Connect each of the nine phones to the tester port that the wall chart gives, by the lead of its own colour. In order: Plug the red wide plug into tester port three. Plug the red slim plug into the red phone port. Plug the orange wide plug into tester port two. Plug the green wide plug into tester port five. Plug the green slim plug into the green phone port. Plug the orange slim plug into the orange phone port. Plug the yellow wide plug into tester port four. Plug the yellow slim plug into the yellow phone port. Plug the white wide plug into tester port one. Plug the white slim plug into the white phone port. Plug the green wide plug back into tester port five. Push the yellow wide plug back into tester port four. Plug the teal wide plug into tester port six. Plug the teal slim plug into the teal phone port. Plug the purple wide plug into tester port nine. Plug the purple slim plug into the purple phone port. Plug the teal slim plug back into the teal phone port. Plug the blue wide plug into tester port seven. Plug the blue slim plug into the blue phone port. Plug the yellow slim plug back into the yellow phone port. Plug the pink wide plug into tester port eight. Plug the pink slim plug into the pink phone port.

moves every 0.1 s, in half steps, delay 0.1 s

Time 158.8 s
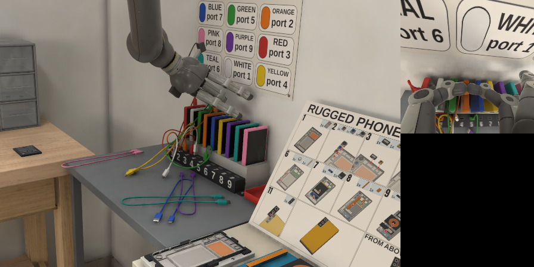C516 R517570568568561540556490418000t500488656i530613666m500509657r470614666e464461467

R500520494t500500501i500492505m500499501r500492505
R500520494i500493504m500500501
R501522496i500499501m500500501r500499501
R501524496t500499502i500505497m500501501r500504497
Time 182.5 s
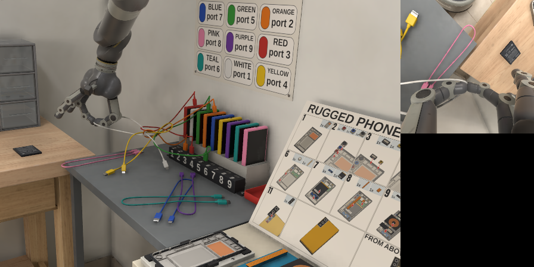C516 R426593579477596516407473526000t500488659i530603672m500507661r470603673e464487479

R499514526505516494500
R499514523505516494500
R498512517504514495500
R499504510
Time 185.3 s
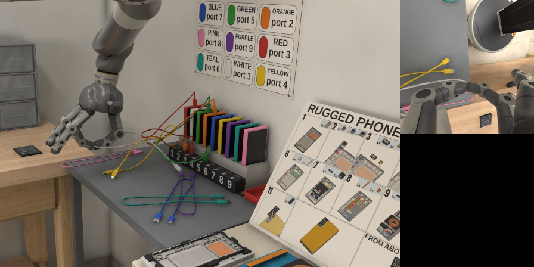C516 R435597535481598492416479449000t500488659i530603672m500507661r470603673e474489455

R528502461496476499500e505500475
R530502465497476497500e505502475
R526502470498480499500e503498481
R521502476498486499500e503496481
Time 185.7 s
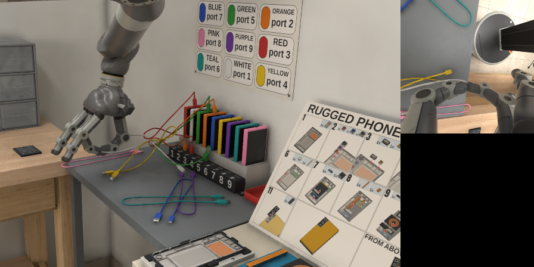C516 R442598526484598487427479435000t500488659i530603672m500507661r470603673e475489449

R521502479498488499500e503504484
R523502480500486500500
R525502480500486500500
R523502480498486499500
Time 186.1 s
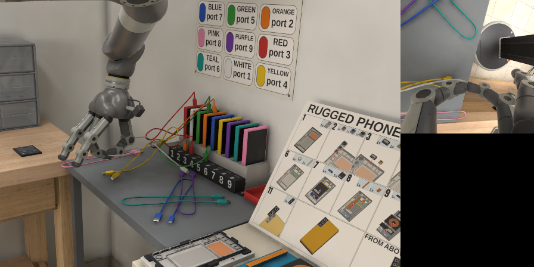C516 R447598521486598485434480428000t500488659i530603672m500507661r470603673e476489445

R523502483498486499500
R523502483500486500500
R526502482500488500500e503510479
R526502482500488500500
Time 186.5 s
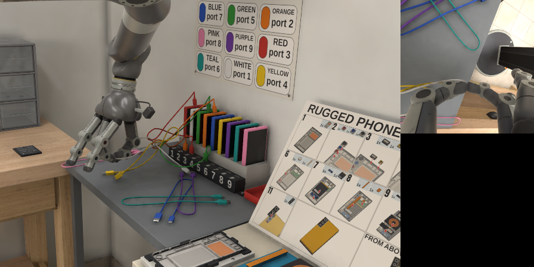C516 R452599517488598483442479421000t500488659i530603672m500507661r470603673e477489441

R526502482500486500500
R523502483498486499500
R523502483498488499500
R526502482500488500500e501510480
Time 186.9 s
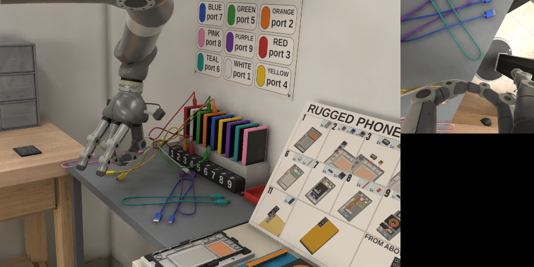C516 R458599513490598482451479416000t500488659i530603672m500507661r470603673e477490437

R527502481500486500500
R526502482500486500500
R524502484500486500500
R524502484500486500500
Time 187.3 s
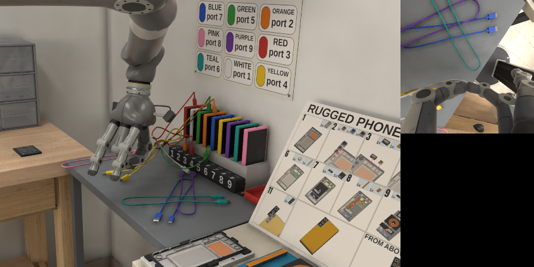C516 R464599509491598481460479411000t500488659i530603672m500507661r470603673e477492433

R526502482500488500500e500506482
R521502484500490500500e500508482
R512502492500494500500e500506487
R503500497
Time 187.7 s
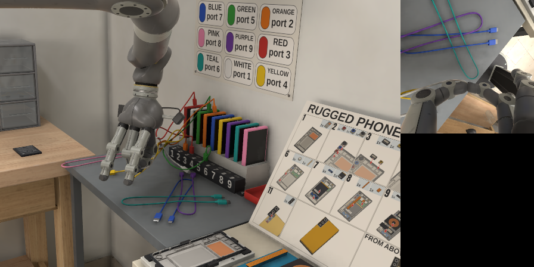C516 R469600506493598481468479408000t500488659i530603672m500507661r470603673e477493429

hold
hold
hold
hold
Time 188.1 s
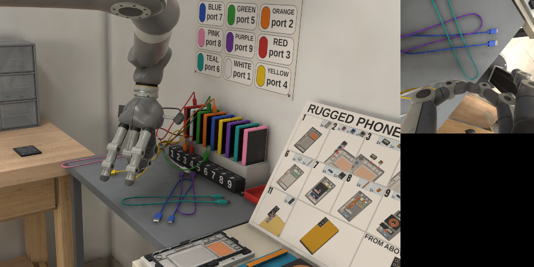C516 R469600506493598480468479407000t500488659i530603672m500507661r470603673e477493429

hold
R500500500
hold
hold
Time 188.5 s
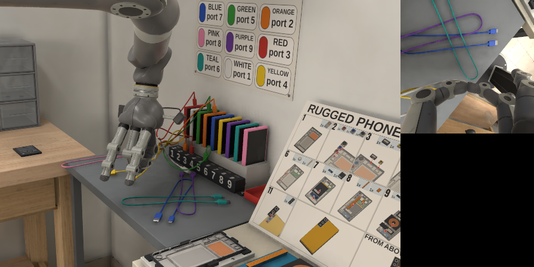C516 R469600506493598480468479408000t500488659i530603672m500507661r470603673e477493429

hold
hold
hold
R504510511501502498500
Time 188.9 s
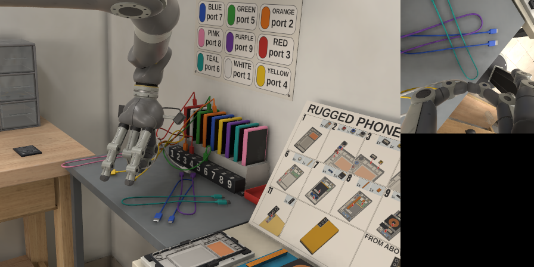C516 R469600506493598480468479408000t500488659i530603672m500507661r470603673e477493429

R507520519504504498500
R507524522504504498500
R507522522504506498500
R507522522505506497500e499526510
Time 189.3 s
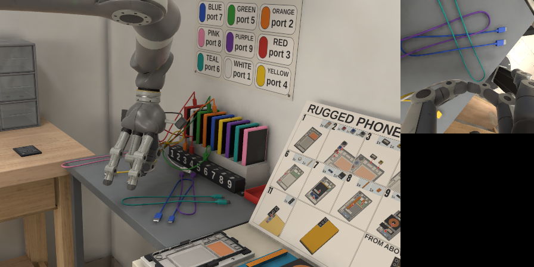C516 R470604510493598483465482408000t500488659i530603672m500507661r470603673e477496431

R507522522505506497500
R505522522504506498500
R506520521504504498500
R504512511
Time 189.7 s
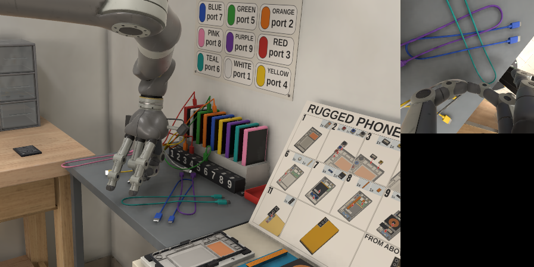C516 R472609515494599486461485409000t500488659i530603672m500507661r470603673e477501434

hold
R500498500
hold
hold
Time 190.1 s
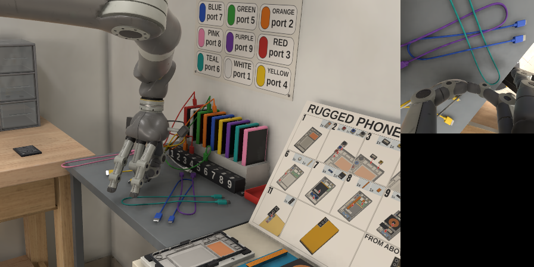C516 R472610516494599487460486409000t500488659i530603672m500507661r470603673e477502435

hold
hold
hold
hold
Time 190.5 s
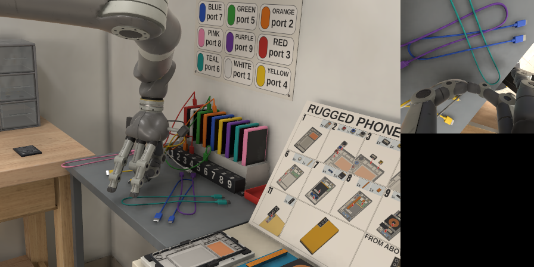C516 R472610516494599487461486409000t500488659i530603672m500507661r470603673e477502435

hold
R494490492497502500500
R486478485495504503500
R482474484493504505500e501482498
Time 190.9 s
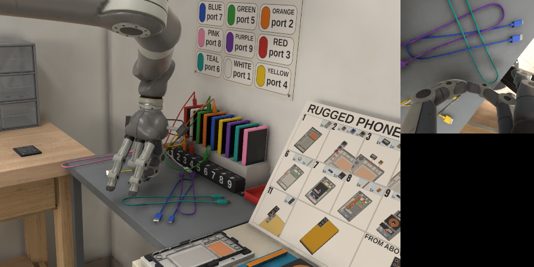C516 R471608515494599486460484410000t500488659i530603672m500507661r470603673e477501435

R482476484492502503500e502484501
R483478483492502503500
R485476484492502503500
R483482486493502505500
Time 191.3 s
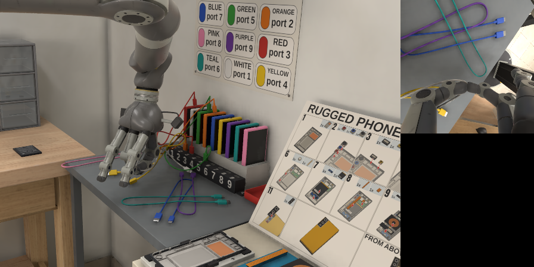C516 R467603511491598481458479412000t500488659i530603672m500507661r470603673e477496434

R487486491495502503500
R489490491
R489490491
R489490491499500502500
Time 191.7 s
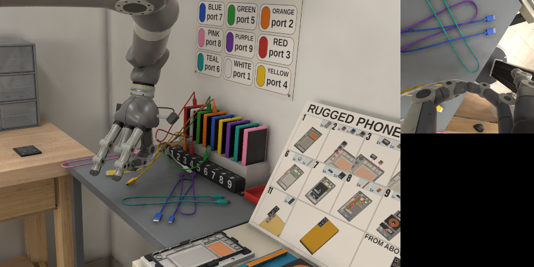C516 R464600509489597478458475413000t500488659i530603672m500507661r470603673e477492434

R488490492496500502500
R488490492e500494497
R488490492
R489492491499500502500
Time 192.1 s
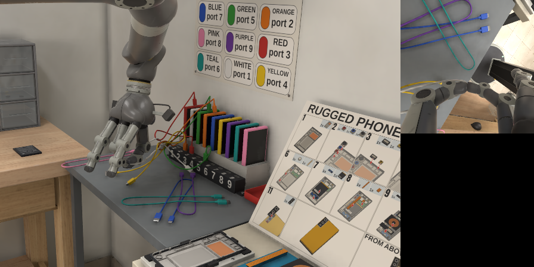C516 R462598507489596476458474413000t500488659i530603672m500507661r470603673e477490434

R491492492
R494494495
hold
R498500499
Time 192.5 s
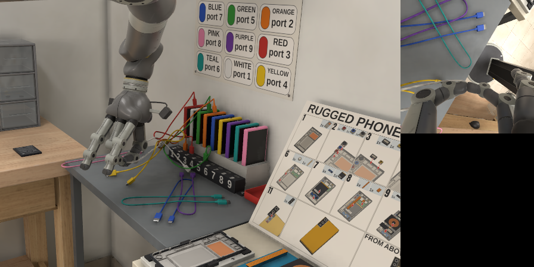C516 R460596506488596476458473413000t500488659i530603672m500507661r470603673e477489433

hold
hold
hold
hold
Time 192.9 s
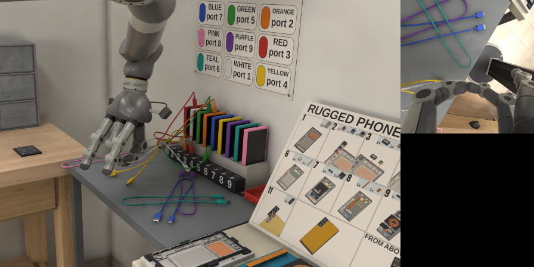C516 R460596506488596476458473413000t500488659i530603672m500507661r470603673e477489433

hold
hold
hold
hold
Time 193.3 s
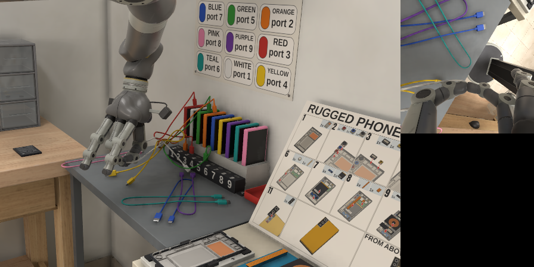C516 R460596506488596476458473413000t500488659i530603672m500507661r470603673e477489433

hold
hold
hold
hold
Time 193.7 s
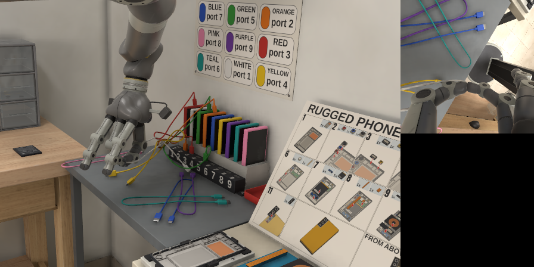C516 R460596506488596476458473413000t500488659i530603672m500507661r470603673e477489433

hold
hold
hold
hold
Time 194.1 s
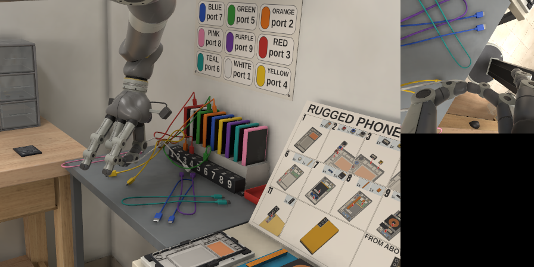C516 R460596506488596476458473413000t500488659i530603672m500507661r470603673e477489433

hold
R495498493
R492498488
R492498485
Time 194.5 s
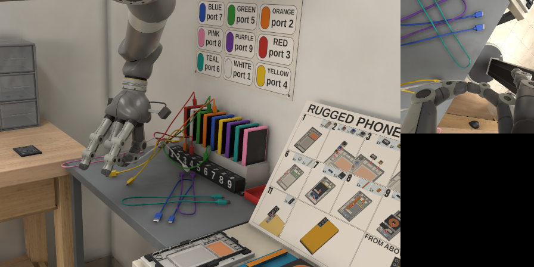C516 R459596505488596476458473413000t500488659i530603672m500507661r470603673e477488433

R492498485
R492498485e500500484
R492496485e499500489
R492496485e499498489
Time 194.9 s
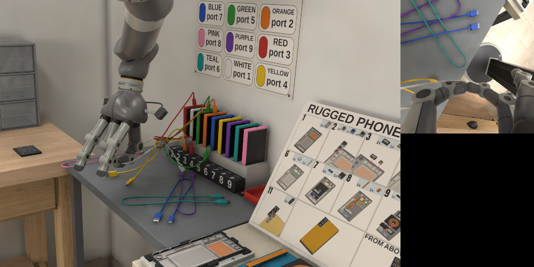C516 R457595501488596476458473413000t500488659i530603672m500507661r470603673e477487430

R492498485
hold
hold
hold
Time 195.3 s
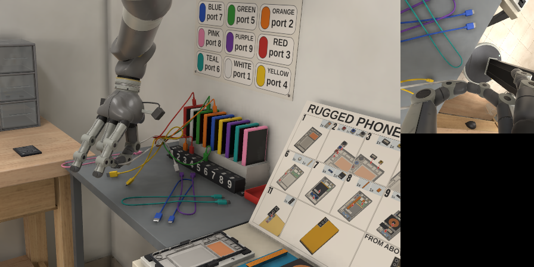C516 R456595499488596476458473413000t500488659i530603672m500507661r470603673e477487427

hold
hold
R498500499
hold
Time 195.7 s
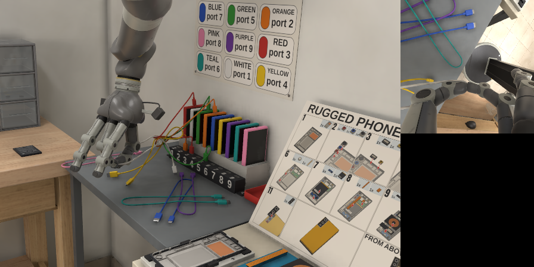C516 R456595499488596476458473413000t500488659i530603672m500507661r470603673e477487427

hold
hold
hold
hold
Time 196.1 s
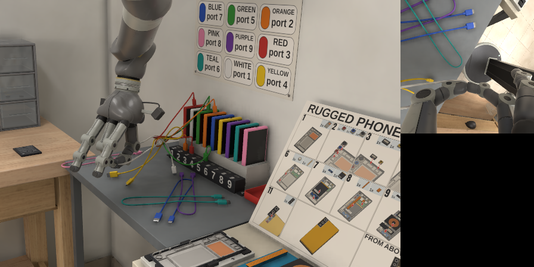C516 R456595499488596476458473413000t500488659i530603672m500507661r470603673e477487427

R497498495
R495496490
R494496489
R495498490
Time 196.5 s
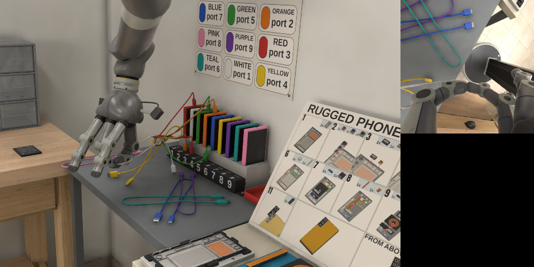C516 R455595498488596476458473413000t500488659i530603672m500507661r470603673e477486427

R495498490
R494498489
R492498488
R494498489
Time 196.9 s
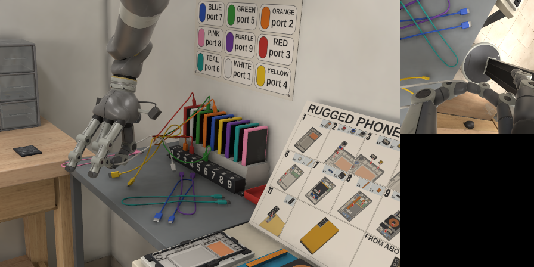C516 R454594496488596476458473413000t500488659i530603672m500507661r470603673e476485425

R497498492
Re500506497
hold
hold
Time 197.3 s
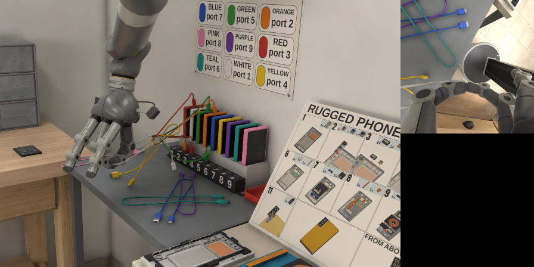C516 R454594495488596476458473413000t500488659i530603672m500507661r470603673e476484424

hold
hold
hold
hold
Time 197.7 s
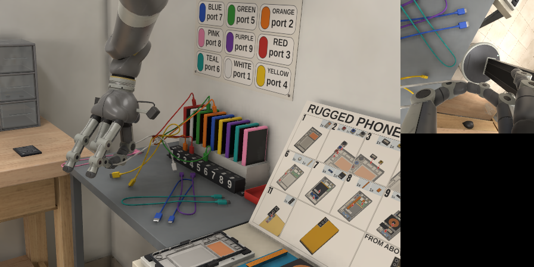C516 R454594495488596476458473413000t500488659i530603672m500507661r470603673e476484424

hold
hold
R500512503501498498500
R502524507504498498500e503526497
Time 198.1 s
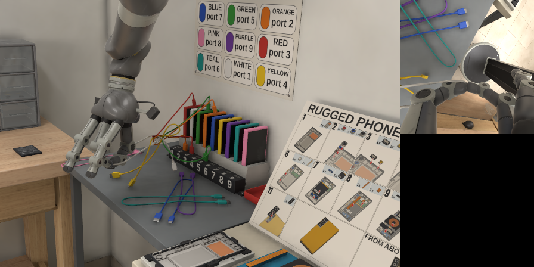C516 R454594495488596476458473413000t500488659i530603672m500507661r470603673e476484424

R503528508505500497500e502528494
R503526508505500497500e502524494
R502528510507500498500e501526498
R505528510505500497500e501526498
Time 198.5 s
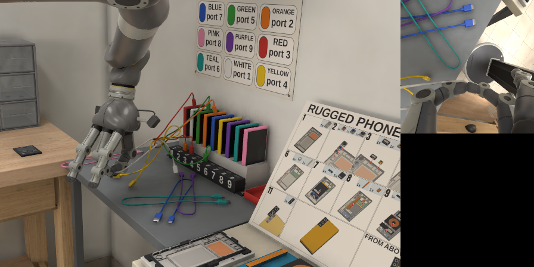C516 R455600497490597479458477412000t500488659i530603672m500507661r470603673e477490424

R503528508505500497500
R503528508507500498500
R503528508507500498500
R505526510507500495500
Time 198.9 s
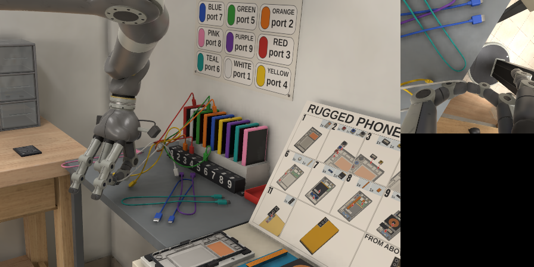C516 R456606499491598483457481412000t500488659i530603672m500507661r470603673e477495423

R504526511507500495500
R502524513505498497500e500528494
R507516514
R507508514
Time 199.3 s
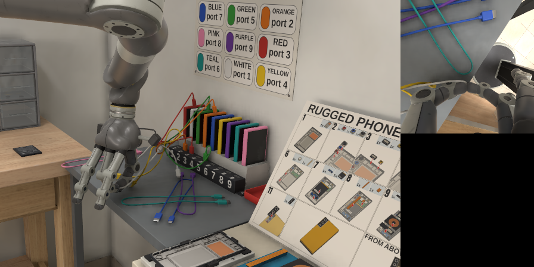C516 R456612502494599487457485411000t500488659i530603672m500507661r470603673e477500423

R508504515
R508502515
R510500513
R508500515
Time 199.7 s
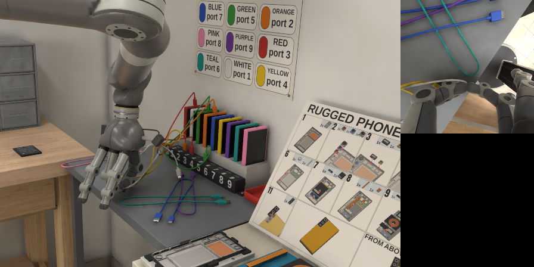C516 R459613505494599487457486411000t500488659i530603672m500507661r470603673e477501426

R507500516e500508506
R508502515
R510502513
R507502514
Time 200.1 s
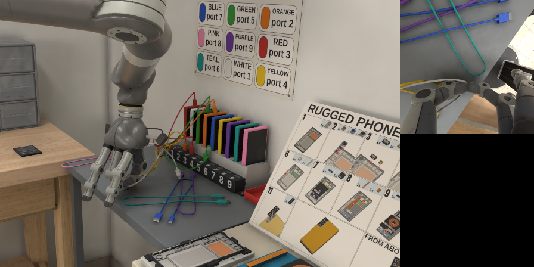C516 R460613508494599487457486411000t500488659i530603672m500507661r470603673e477503428

R508500515
R508500515
R507500514
R507502514
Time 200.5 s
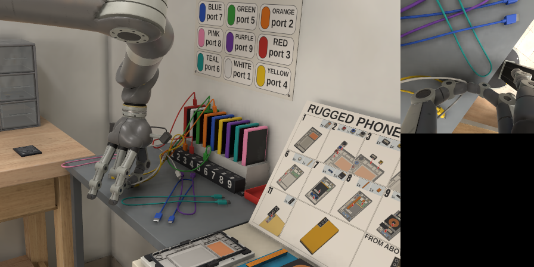C516 R462613511494599487457486411000t500488659i530603672m500507661r470603673e477503431

R508502515e499508510
R508500515e499512507
Re500502503
hold
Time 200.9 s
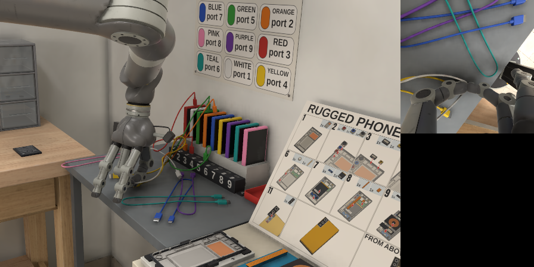C516 R464613515494599487457486411000t500488659i530603672m500507661r470603673e477504434

hold
hold
hold
hold
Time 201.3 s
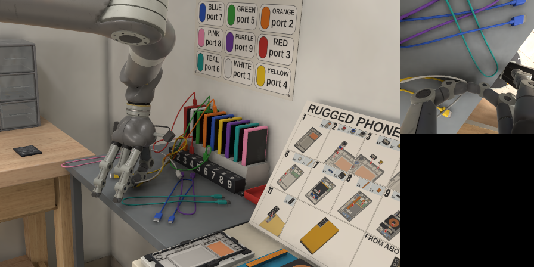C516 R464613514494599487457486411000t500488659i530603672m500507661r470603673e477504434

hold
hold
hold
hold
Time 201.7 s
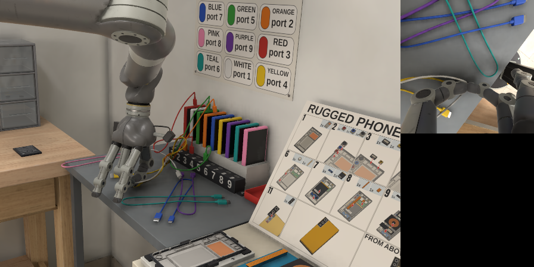C516 R464613514494599487457486411000t500488659i530603672m500507661r470603673e477504434

hold
hold
hold
hold
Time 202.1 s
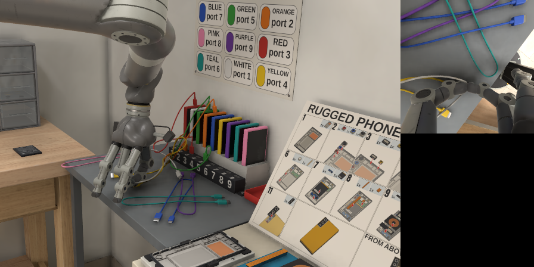C516 R464613514494599487457486411000t500488659i530603672m500507661r470603673e477504434

hold
Ri500501500m500495497r500501499
Rt500500499i500507496m500500498r500507495
Rt500494499i500516489m500507499r500516489
